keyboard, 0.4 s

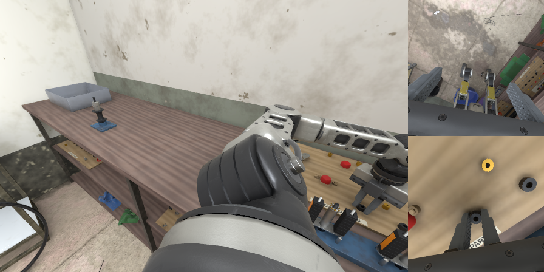R 473 434 307, 0 100 1, 45 0 -89, 18. L -426 100 -84, 0 100 0, 27 0 96, 110. Base. Head -74 32. Camera 457, 0 52 85, 100 0 0

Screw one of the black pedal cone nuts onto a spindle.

R> a2 r30 s7 q3 x10
